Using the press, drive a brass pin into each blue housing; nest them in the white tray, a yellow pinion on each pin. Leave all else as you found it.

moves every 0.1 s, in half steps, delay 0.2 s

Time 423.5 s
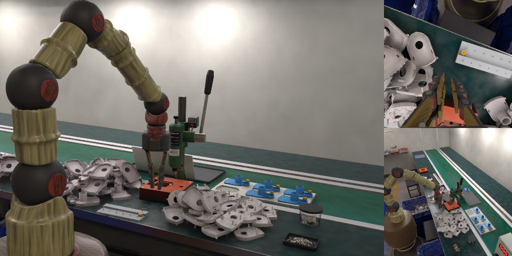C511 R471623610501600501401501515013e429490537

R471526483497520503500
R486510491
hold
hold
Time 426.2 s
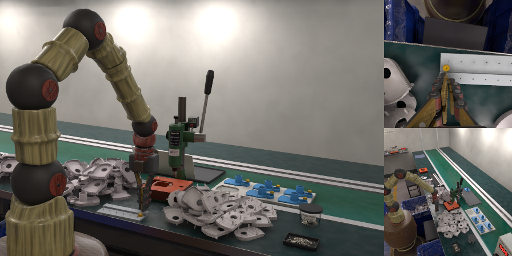C511 R464638607500600499405500531002e430495542

hold
hold
hold
R500484497
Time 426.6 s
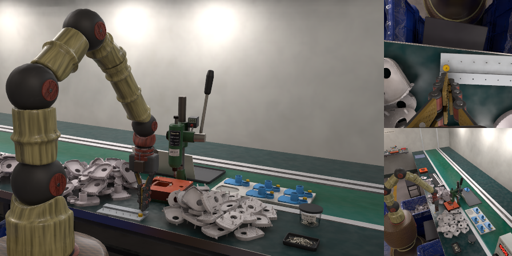C511 R464638607500600499405500531000e430495542

R500474503503500500500
R505472528512498495500
R508480556523496490500
R511492577532494484500
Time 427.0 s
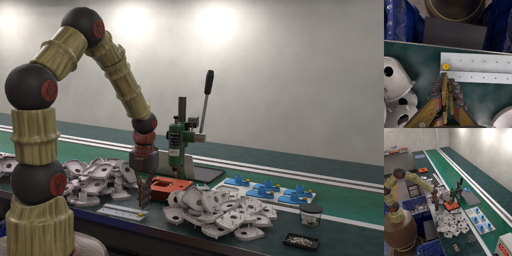C511 R465634610502600504405501530001e429493540

R511504583535494484500
R508520556525496488500
R505530523513498493500
R500528500
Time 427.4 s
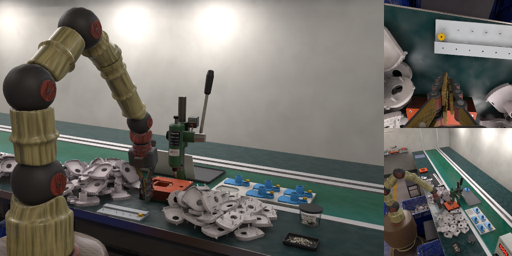C511 R467637624511597522404504528001e428495541

R498516491503500500500
R496506487
R496508481
R495510480
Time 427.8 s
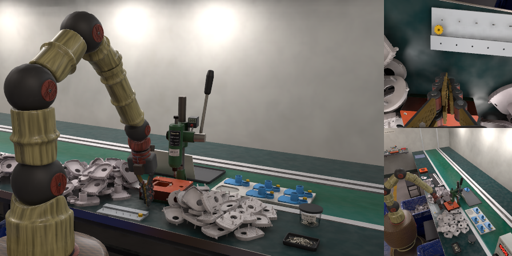C511 R467640623512596525404504528001e428496542

R495510480
R496510481
R496510484
R496512484
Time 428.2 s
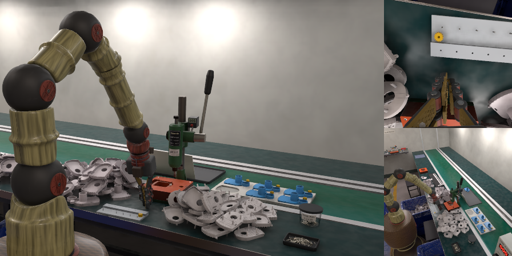C511 R466641621511596525404504528002e428496541

R498512486
R498508489
hold
hold
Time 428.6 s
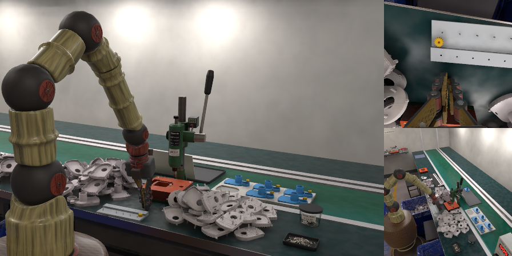C511 R466642619512596525404504528001e428496541

R498490489506502497500
R498474489516502494500
R500456494529500487500
R503452497538500482500
R507456505543502479500
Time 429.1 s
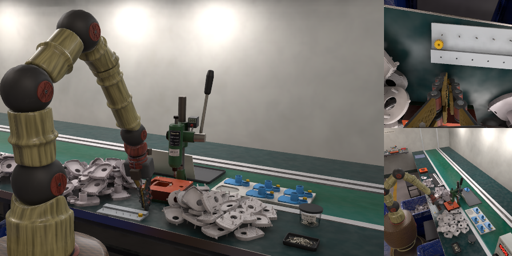C511 R465639618515594531404506529001e425494534

R522460523552504474500
R538462541556506467500
R549466550559508464500
R550468554561508466500
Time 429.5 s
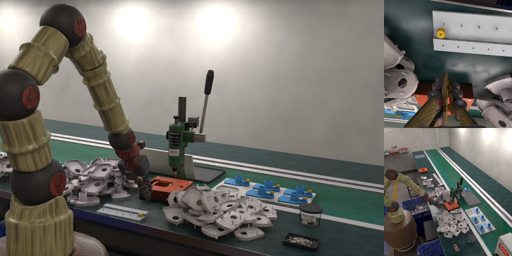C511 R468631621530575558406512533001e421495526

R550476560562508467500
R548488564561506468500
R543504564555504471500
R535514558546502476500
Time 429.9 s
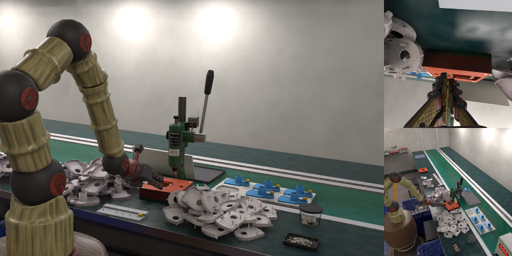C511 R478625633548537580412517544001e426509538

R525514545533502483500
R516512529522500488500
R508504514512500495500
hold
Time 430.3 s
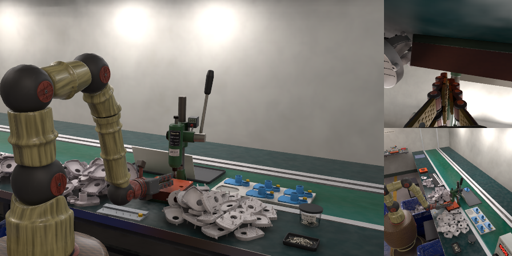C511 R485628644553506585416517551001e433528552

hold
hold
R501498499
hold
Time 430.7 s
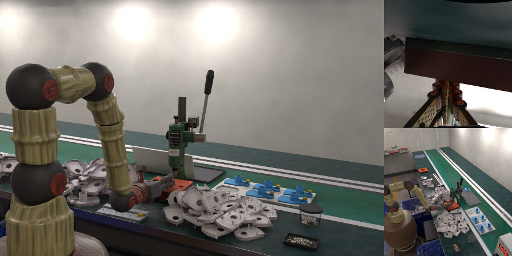C511 R486628645552502585416517551001e433529553

R501498499
R503502503
R505506506
R507504510
R507500510
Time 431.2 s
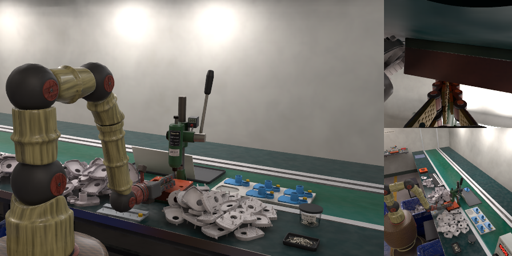C511 R486629646552502585416517551001e434530554

R504496507
R503496503
R503494500
R501492499
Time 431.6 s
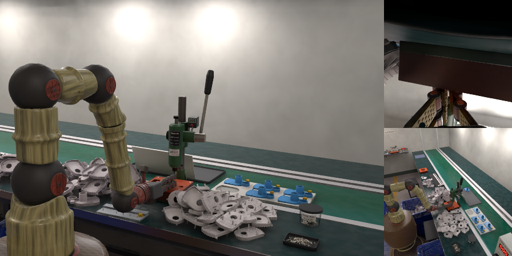C511 R487630648552502585416517551001e434531555

R500490497
R500490497
R500492497
hold
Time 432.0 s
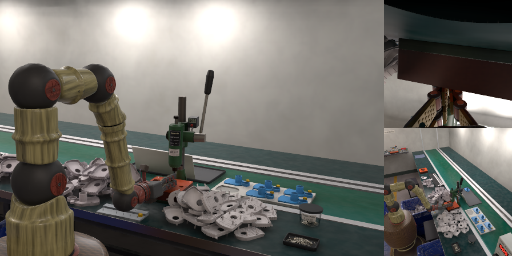C511 R487629648552503585416517551001e434530554

hold
hold
R500496497
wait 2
R502496496500500500510
R502496496500500500508
hold
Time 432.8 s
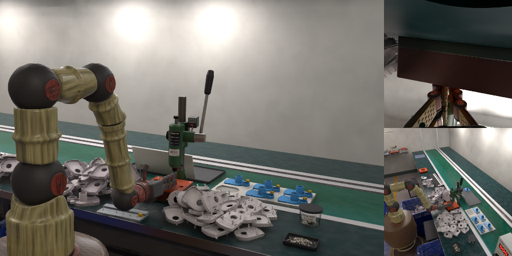C511 R487629648552503585416517551001e434530554

R500496497
hold
R500496497
hold
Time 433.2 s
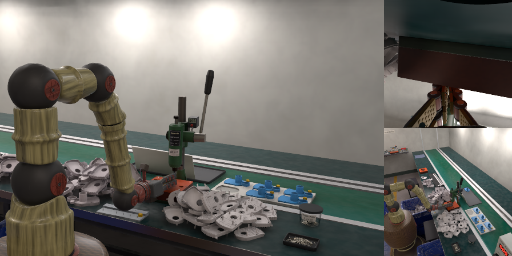C511 R487628648552503585416517551007e434530554

hold
hold
hold
R491490481501500499500
R480484467499498496530
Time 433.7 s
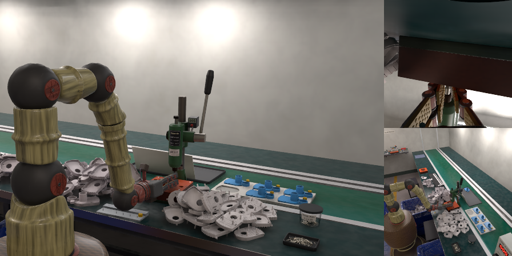C511 R487628648552503585416517551014e434530554

R470474462482496481500
R470466471466492463500
R471464480455490452500
R474468486451486447500
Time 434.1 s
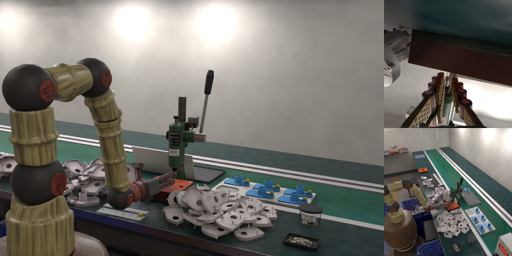C511 R482624642551506586418533546016e431523548

R474468489451484447500
R475466488453482446500
R475466488454480447500
R475466488454478447500
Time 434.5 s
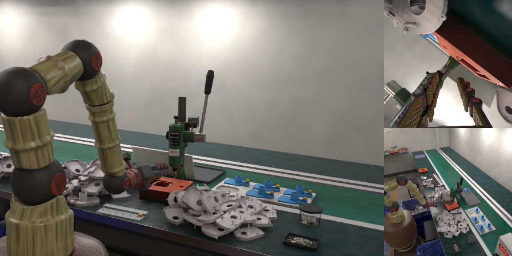C511 R476619640546518587434573520044e426512540

R475468491455474446500
R476468495457472447500
R477470502457472447500
R478470509460470447500
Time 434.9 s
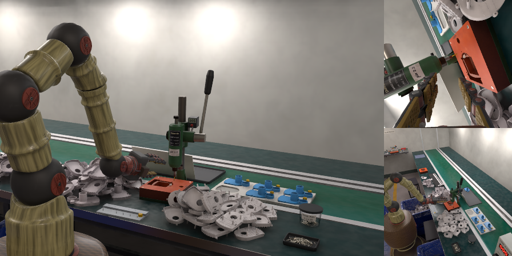C511 R471613638540530587466593484044e422502530

R478472515460468447500
R479472519462466448500
R479472525462464448500
R480474529464462449500
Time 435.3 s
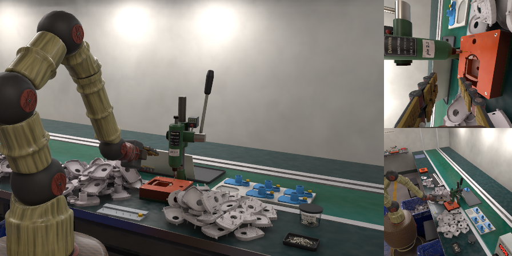C511 R467608641535540585507589455044e419496525

R482474536465462448500
R481476542468460448500
R483476549468458448500
R484476553469456449500
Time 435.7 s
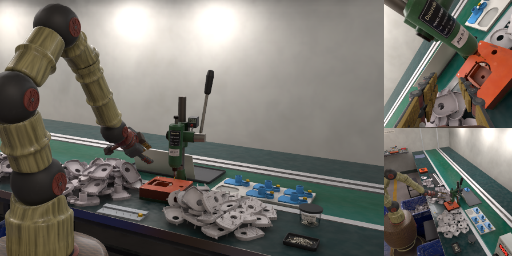C511 R462603649529550582550565442044e418493525

R485478560469456449500
R486478565471456451500
R485478569474454451500
R485478569475452452500
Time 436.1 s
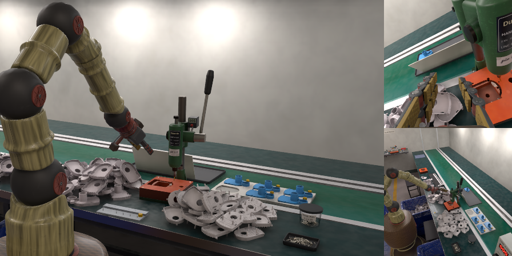C511 R459599661524558578583528453044e419492531

R489482562478458458500
R489484553483464464500
R490486548484466468500
R489486553483462464500
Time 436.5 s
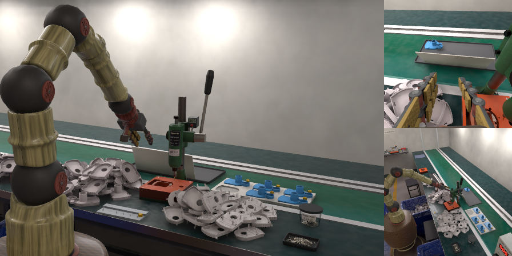C511 R457596675520564574597494478044e420493540

R490488563482456460500
R489492570481450455500
R490492572482448454500
R492492570483448453500
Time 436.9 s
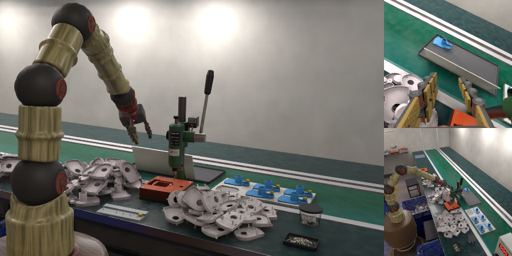C511 R455595690517570570592463515044e422491553

R495494568485448451500
R495498568485446451500
R496504566485446451500
R497508568488446451500
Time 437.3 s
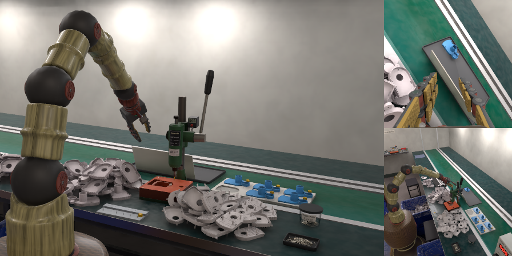C511 R453595702516572567567442546044e423496565

R500510568489446450500
R500512565489448450500
R502514564491448449500
R503520562491448449500
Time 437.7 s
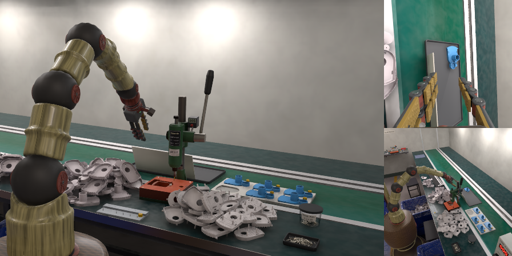C511 R453597717516573566522432570044e424504576

R506522563491448449500
R506526563491448449500
R506528560494448449500
R508532558495450447500
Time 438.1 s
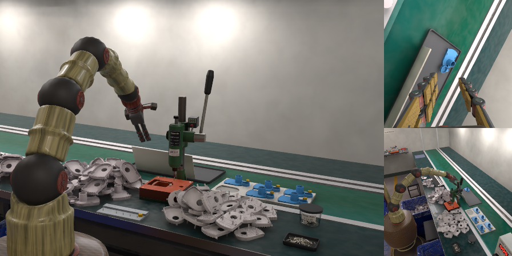C511 R454603730519573566472439574044e424515587

R510534558494450446500
R512538557494452446500
R512540557495452445500
R512538554495456447500
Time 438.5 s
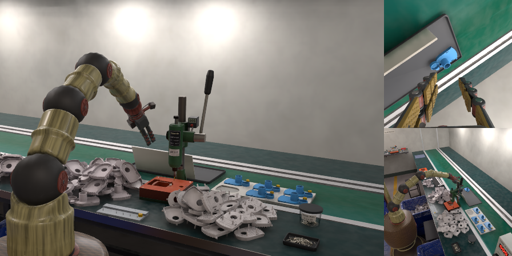C511 R456610743521569569429463559044e425527597

R509534548495460450500
R507524537496470460500
R505516523497478473500
R502502511499488487500
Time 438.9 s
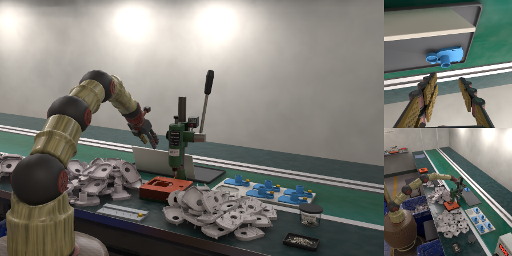C511 R458619754525565572407496536044e425540605

R503498500502496496500
hold
hold
R500496497500500500500
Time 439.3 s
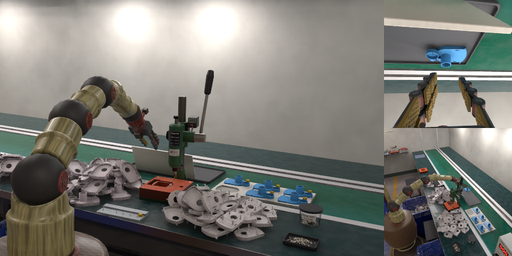C511 R458620756525564573405500532044e425543606

hold
hold
R504510504
R509524513
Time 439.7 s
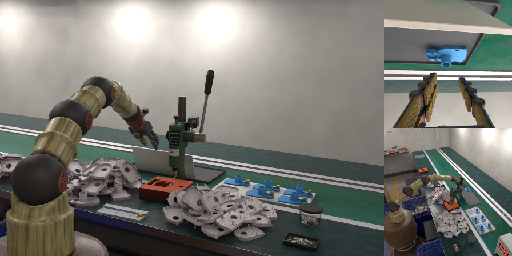C511 R458620756525564573405500532044e425543606

R515540522
R516540526
R513538523
R509530519
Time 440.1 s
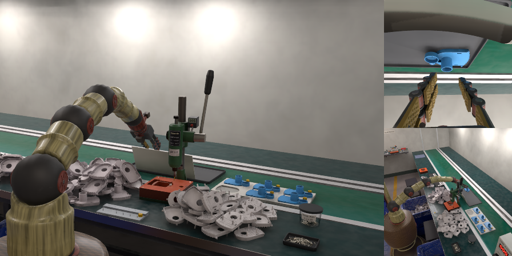C511 R461627760525564572405500532044e427553610

R508522514
R507516510
R503508503
hold
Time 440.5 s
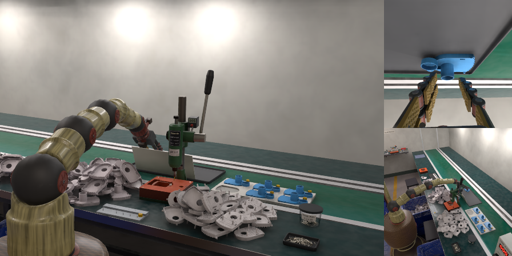C511 R462633765525564573405500532044e428565613

hold
R500496492500500500472
hold
hold
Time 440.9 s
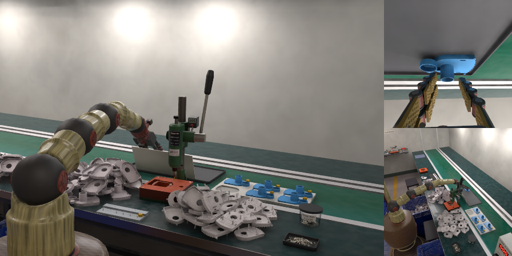C511 R462633765525564573405500532044e428566613

R500496494
hold
hold
hold
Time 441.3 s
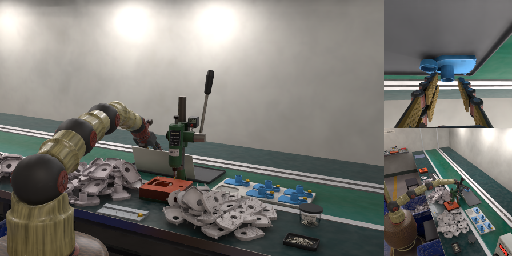C511 R463634765525564573405500532033e428566613

hold
hold
hold
hold
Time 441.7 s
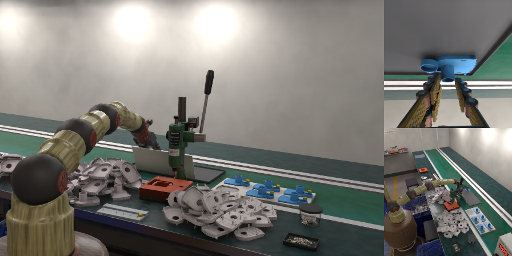C511 R463634765525564573405500532028e428566613

hold
R500472494
R499446490
R500412476504498499500
R500396456506496497500
R504394439509496498500
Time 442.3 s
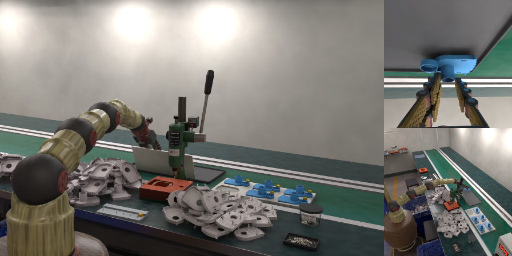C511 R462628765525564573405500532028e428558611

R503404429509496498500
R503414424510494496500
R502412419510494493500
R502416422509494495500
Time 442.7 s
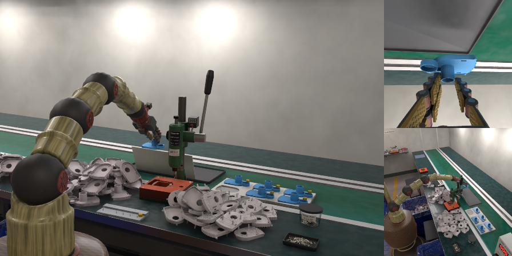C511 R463608753524558578404500529028e428531599

R500424426507494496500e498430442
R501434431507496496500
R500442429507496496500
R499446425507494496500
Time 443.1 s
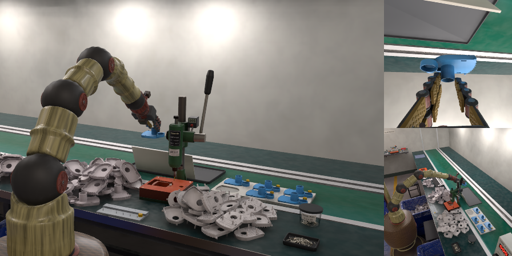C511 R463592738522552583403502525028e427515584

R499448419507492496500
R501454409504492496500
R501458401504492496500
R501464392503490497500
